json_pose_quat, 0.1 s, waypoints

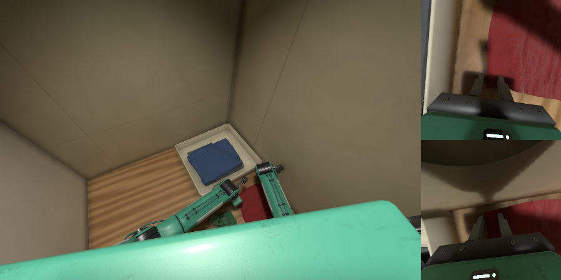R 462 -390 15, 9 -31 -95, -95 -31 1, 32. L 394 -197 15, 9 -31 -95, -95 -32 2, 32. Base. Head -9 52. Camera 128 -13 905, 61 -9 -79, -15 -99 0
{"right": {"position": [0.462, -0.390, 0.015], "rotation": [0.102, 0.799, -0.579, 0.129], "gripper": 0.032}, "left": {"position": [0.394, -0.197, 0.015], "rotation": [0.103, 0.802, -0.575, 0.128], "gripper": 0.032}, "base": [0.000, 0.000, 0.000], "head": [-0.151, 0.902]}

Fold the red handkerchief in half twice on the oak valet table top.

{"right": {"position": [0.459, -0.391, 0.013], "rotation": [0.111, 0.801, -0.577, 0.119], "gripper": 0.028}, "left": {"position": [0.390, -0.198, 0.013], "rotation": [0.110, 0.803, -0.574, 0.122], "gripper": 0.028}, "base": [0.001, 0.000, 0.000], "head": [-0.149, 0.905]}
